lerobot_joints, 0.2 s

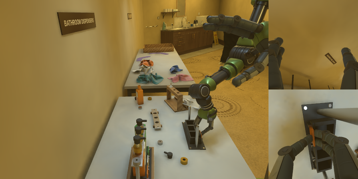R joints -37 16 60 17 -98 35, 429 59 57, 21 2 -98, 98 0 21, 0, tips 0 -9 145, 12 9 146, -12 9 146. L joints 35 2 141 -11 -86 -46, 512 496 571, 96 28 -8, -25 64 -73, 126, tips 0 75 145, 12 -74 147, -12 -74 147. Torso joints 838. Base. Camera 660 914 653, 12 -92 -37, -99 -10 -7
{"right_j1.pos": -36.6, "right_j2.pos": 15.8, "right_j3.pos": 60.4, "right_j4.pos": 16.9, "right_j5.pos": -98.5, "right_j6.pos": 35.1, "right_grip.pos": 0, "right_thumb_x.pos": 0.0, "right_thumb_y.pos": -8.6, "right_thumb_z.pos": 145.4, "right_index_x.pos": 11.5, "right_index_y.pos": 8.6, "right_index_z.pos": 146.2, "right_middle_x.pos": -11.5, "right_middle_y.pos": 8.7, "right_middle_z.pos": 146.4, "left_j1.pos": 35.2, "left_j2.pos": 2.4, "left_j3.pos": 141.5, "left_j4.pos": -10.6, "left_j5.pos": -86.5, "left_j6.pos": -46.3, "left_grip.pos": 100, "left_thumb_x.pos": 0.0, "left_thumb_y.pos": 75.2, "left_thumb_z.pos": 145.4, "left_index_x.pos": 11.5, "left_index_y.pos": -74.1, "left_index_z.pos": 146.5, "left_middle_x.pos": -11.5, "left_middle_y.pos": -74.1, "left_middle_z.pos": 146.5, "t1.pos": 838.2, "forward.pos": 0.0, "left.pos": 0.0, "turn_left.pos": 0.0}

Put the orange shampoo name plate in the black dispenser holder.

{"right_j1.pos": -36.6, "right_j2.pos": 15.8, "right_j3.pos": 60.3, "right_j4.pos": 16.9, "right_j5.pos": -98.5, "right_j6.pos": 35.1, "right_grip.pos": 4, "right_thumb_x.pos": 0.0, "right_thumb_y.pos": -11.5, "right_thumb_z.pos": 145.0, "right_index_x.pos": 11.5, "right_index_y.pos": 11.5, "right_index_z.pos": 145.8, "right_middle_x.pos": -11.5, "right_middle_y.pos": 11.5, "right_middle_z.pos": 145.9, "left_j1.pos": 35.2, "left_j2.pos": 2.5, "left_j3.pos": 141.5, "left_j4.pos": -10.7, "left_j5.pos": -86.6, "left_j6.pos": -46.3, "left_grip.pos": 100, "left_thumb_x.pos": 0.0, "left_thumb_y.pos": 75.2, "left_thumb_z.pos": 145.4, "left_index_x.pos": 11.5, "left_index_y.pos": -74.1, "left_index_z.pos": 146.5, "left_middle_x.pos": -11.5, "left_middle_y.pos": -74.1, "left_middle_z.pos": 146.5, "t1.pos": 838.2, "forward.pos": 0.0, "left.pos": 0.0, "turn_left.pos": 0.0}
